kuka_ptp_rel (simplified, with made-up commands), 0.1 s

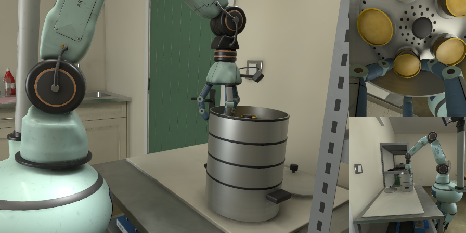R joints 16 8 116 2 51 156, 387 -109 251, 0 0 -100, -99 -13 0, 54, tips 0 -34 147, 25 16 148, -36 21 147. Torso joints 306. Base. Camera -121 -662 394, 53 83 -19, 85 -53 3

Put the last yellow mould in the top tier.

PTP_REL {A1 0.01, A2 -0.08, A3 -0.07, A4 0.00, A5 0.15, A6 0.00}
GRIP(53.4)
SET_thumb({thumb_x 0.0, thumb_y -1.2, thumb_z 0.5})
SET_index({index_x 1.6, index_y 1.5, index_z 0.0})
